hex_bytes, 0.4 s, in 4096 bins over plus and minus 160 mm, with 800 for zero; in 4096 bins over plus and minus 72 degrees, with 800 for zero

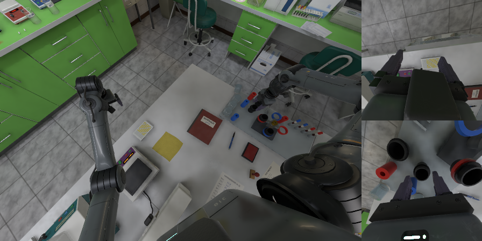R 516 721 393, 1 100 0, 10 0 -100, 54. L -379 586 305, -16 99 7, 84 10 53, 94. Camera 814, 0 93 36, 100 0 0

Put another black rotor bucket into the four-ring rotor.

80480A9218017F2800A89800800800800800800000
